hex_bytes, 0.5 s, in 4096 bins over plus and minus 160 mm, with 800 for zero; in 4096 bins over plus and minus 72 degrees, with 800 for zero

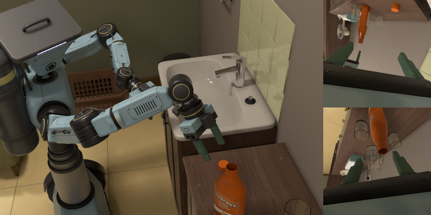R 99 821 827, 42 86 -30, 59 -1 81, 70. L -65 940 1173, 68 25 -69, 71 0 70, 106. Camera 1141, -4 62 78, 100 6 0

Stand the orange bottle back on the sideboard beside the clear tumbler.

82877A6C38008008005E18007FF8008008008000A6
